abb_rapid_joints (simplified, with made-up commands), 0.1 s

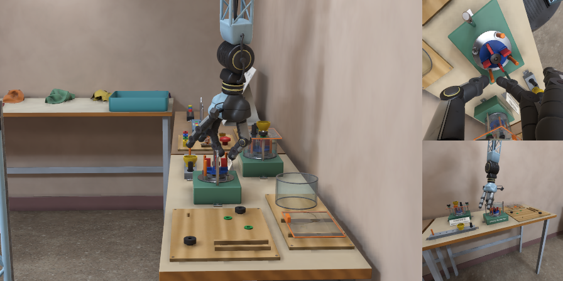R joints 24 74 11 108 -25 4 -124, 571 -78 114, -2 17 -98, -61 77 15, 14, tips 0 -19 175, 30 109 169, 0 18 178, -30 111 168. Torso joints 908. Camera 5 -1648 484, 31 93 -20, 95 -31 0
MoveAbsJ [24.4,73.7,11.3,107.5,-25.1,4.0,-123.7], v10, fine, tool0;
g_MoveTo 13.5;
Set_thumb [0.0,-19.1,175.2];
Set_index [30.3,109.0,169.0];
Set_middle [0.0,17.7,177.5];
Set_ring [-30.3,111.1,168.0];
Set_torso [908.2];

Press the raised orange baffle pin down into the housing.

MoveAbsJ [32.2,75.5,17.9,103.2,-22.1,15.3,-132.4], v400, fine, tool0;
g_MoveTo 14.2;
Set_thumb [0.0,-19.9,176.1];
Set_index [30.3,122.0,159.0];
Set_middle [0.0,18.0,177.5];
Set_ring [-30.3,122.1,160.0];
Set_torso [910.1];
